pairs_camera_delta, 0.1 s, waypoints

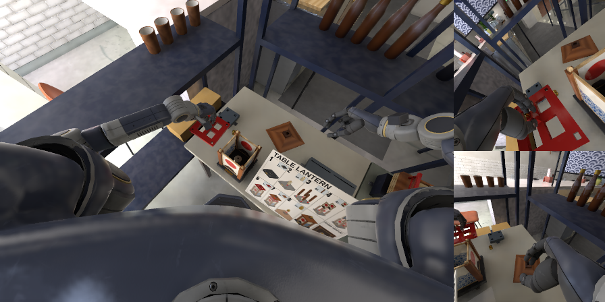R 372 -78 547, -50 35 79, -4 -92 39, 25, tips 15 27 125, 23 67 126, 6 66 126, -10 40 66, -21 39 60. L -82 -132 712, 0 38 92, -59 75 -31, 12, tips 15 -33 125, 24 -59 126, 6 -60 125, -10 -41 57, -22 -41 52. Base. Head 8 67. Camera 806, 0 -39 -92

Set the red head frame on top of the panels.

R: position x=+0 y=+0 z=+0 rotation rx=+0.0 ry=+0.1 rz=-0.3 grip=+1 thumb thumb_x=-1 thumb_y=-1 thumb_z=+0 index index_x=+1 index_y=+0 index_z=+0 middle middle_x=+0 middle_y=+0 middle_z=+0 ring ring_x=+0 ring_y=+0 ring_z=+0 little little_x=+0 little_y=+0 little_z=+0 | L: position x=+27 y=-7 z=-66 rotation rx=-0.2 ry=-0.4 rz=-1.0 grip=-12 thumb thumb_x=+1 thumb_y=-10 thumb_z=-3 index index_x=-1 index_y=+6 index_z=-2 middle middle_x=+0 middle_y=+4 middle_z=-2 ring ring_x=-1 ring_y=-2 ring_z=-1 little little_x=+0 little_y=+0 little_z=+0 | base forward=+0 left=+0 turn_left=+0.0 | head pan=-0.6 tilt=-0.6
